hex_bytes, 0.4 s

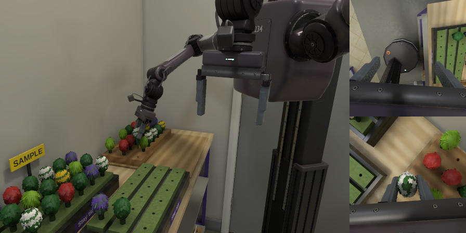R -158 386 1041, -34 92 -19, -48 0 88, 36. L 112 128 479, 0 100 0, -88 0 48, 110. Base. Camera 546, 1 28 96, 100 -2 0

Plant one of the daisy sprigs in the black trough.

9AE39F7E9801809801B41808802803800800800000800800800
